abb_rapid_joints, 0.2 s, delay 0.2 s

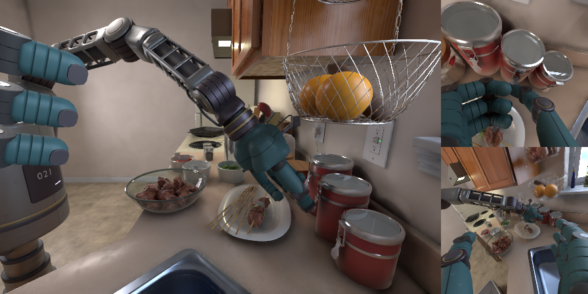R joints 65 21 11 107 58 77 -32, 577 -467 380, 63 74 -25, 67 -67 -31, 202, tips 0 -119 232, 37 116 235, 0 116 235, -37 116 235. L joints -17 81 18 53 97 -37 -8, 1010 -247 90, 63 -9 -77, 6 -98 17, 0, tips 0 0 232, 37 -18 174, 0 -18 173, -37 -18 174. Torso joints 223. Camera 798 -712 355, 1 97 -25, 100 -1 0
T_ROB_R: MoveAbsJ [65.4,20.6,11.3,107.2,58.1,77.1,-32.4], vmax, fine, tool0;
T_ROB_R: g_MoveTo 201.7;
T_ROB_R: Set_thumb [0.0,-119.0,232.1];
T_ROB_R: Set_index [36.8,116.3,234.7];
T_ROB_R: Set_middle [0.0,116.3,234.7];
T_ROB_R: Set_ring [-36.8,116.3,234.7];
T_ROB_L: MoveAbsJ [-17.4,80.9,17.6,52.6,97.3,-36.6,-8.5], vmax, fine, tool0;
T_ROB_L: g_MoveTo 0.0;
T_ROB_L: Set_thumb [0.0,-0.3,232.0];
T_ROB_L: Set_index [36.8,-17.9,173.5];
T_ROB_L: Set_middle [0.0,-18.0,172.9];
T_ROB_L: Set_ring [-36.8,-17.9,173.5];
Set_torso [223.1];

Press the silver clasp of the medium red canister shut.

T_ROB_R: MoveAbsJ [65.3,20.7,11.3,107.1,58.0,77.1,-32.3], vmax, fine, tool0;
T_ROB_L: MoveAbsJ [-17.0,85.0,20.1,44.1,99.8,-37.6,-15.4], vmax, fine, tool0;
T_ROB_L: Set_thumb [0.0,0.1,232.4];
T_ROB_L: Set_index [36.9,-18.0,173.4];
T_ROB_L: Set_middle [0.0,-17.9,172.7];
T_ROB_L: Set_ring [-36.9,-18.0,173.4];
